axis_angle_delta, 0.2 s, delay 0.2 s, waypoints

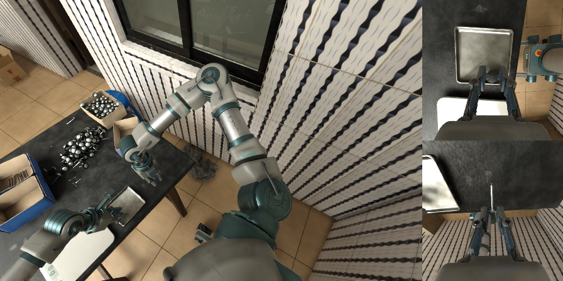R 416 -177 58, -14 2 -99, -16 -99 0, 16. L 451 -8 34, -3 -38 -92, -100 8 0, 25. Base. Camera 86 -60 789, 28 -45 -85, -85 -53 0

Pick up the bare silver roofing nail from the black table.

right position: 0.0 -0.1 -0.1; rotation: -0.59 -0.80 -0.14 0.2; gripper: 1.4
left position: 0.0 0.6 -0.2; rotation: 0.08 0.85 0.52 0.3; gripper: 2.4
base: 0.0 0.0 0.0
